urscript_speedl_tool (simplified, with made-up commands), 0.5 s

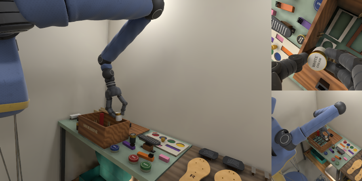R -94 256 896, 32 94 -14, -90 35 25, 32, tips 0 -27 176, 15 26 178, -15 28 178. Base. Camera 421, 1 11 99, 100 -7 0

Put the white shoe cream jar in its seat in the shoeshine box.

speedl(in_tool([-0.007, 0.052, 0.149, -0.02, 0.02, 0.00]), a=5)
rq_move(226)
set_thumb([0.000, 0.000, 0.000])
set_index([0.000, 0.000, 0.000])
set_middle([0.000, 0.000, 0.000])
set_base([0.000, 0.000, 0.000])
